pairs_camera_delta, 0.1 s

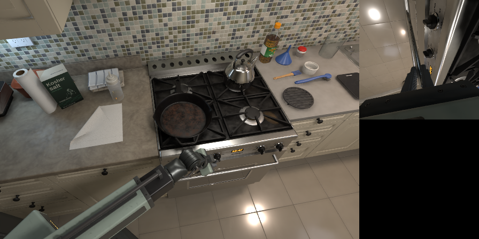R 161 212 978, 48 23 85, -32 -85 41, 14. Camera 1857, -1 -60 -80

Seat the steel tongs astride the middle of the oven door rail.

position x=+42 y=-25 z=-12 rotation rx=+1.3 ry=+7.6 rz=-6.0 grip=-6
